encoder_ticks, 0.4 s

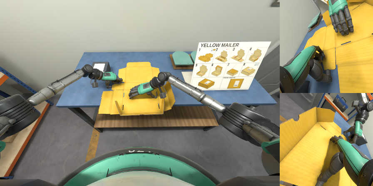R joints 43 28 -59 80 79 -60 -59, 451 -25 -3, 2 3 -100, 0 100 3, 96, tips 15 -37 105, 21 130 107, 4 131 108, -12 131 105, -31 125 84. L joints 51 37 -63 61 104 -48 -67, 557 170 0, 5 -11 -99, -40 91 -12, 30, tips 15 -15 107, 16 -77 107, 6 -44 74, -10 -40 66, -22 -39 60. Torso joints 318. Base. Head -1 52. Camera 95 0 564, 58 -1 -82, -1 -100 0
2536,2365,1373,2956,2951,1368,1380,96,15,-37,105,21,130,107,4,131,108,-12,131,105,-31,125,84,2633,2471,1328,2746,3227,1498,1283,30,15,-15,107,16,-77,107,6,-44,74,-10,-40,66,-22,-39,60,318,0,0,2048,2041,2636

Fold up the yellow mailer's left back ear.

2534,2358,1368,2934,2952,1368,1369,96,13,-30,110,22,130,107,4,115,116,-12,131,105,-31,125,83,2652,2494,1315,2790,3237,1497,1318,28,17,-17,106,16,-77,107,6,-44,74,-10,-40,66,-21,-39,59,318,0,0,2048,2041,2636
